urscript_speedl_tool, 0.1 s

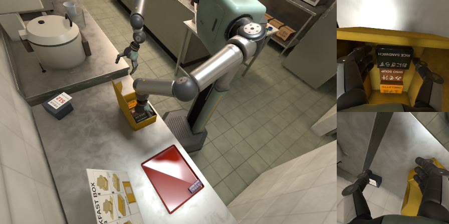R -180 793 901, -40 91 -14, 89 34 -30, 100, tips 0 -59 145, 23 58 147, 0 58 147, -23 58 147. L -39 945 608, 1 100 0, -82 0 -57, 94, tips 0 57 145, 23 -55 147, 0 -55 147, -23 -54 147. Base. Camera 1780, 12 81 57, 99 -15 0

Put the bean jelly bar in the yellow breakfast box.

speedl(in_tool([0.000, 0.000, 0.000, 0.00, 0.00, 0.00]), a=5) # right
rq_move(53) # right
set_thumb([0.000, 0.000, 0.000]) # right
set_index([0.000, 0.000, 0.000]) # right
set_middle([0.000, 0.000, 0.000]) # right
set_ring([0.000, 0.000, 0.000]) # right
speedl(in_tool([0.004, -0.003, -0.078, 0.00, 0.00, 0.00]), a=5) # left
rq_move(64) # left
set_thumb([0.000, 0.000, 0.000]) # left
set_index([0.000, 0.000, 0.000]) # left
set_middle([0.000, 0.000, 0.000]) # left
set_ring([0.000, 0.000, 0.000]) # left
set_base([0.000, 0.000, 0.00])
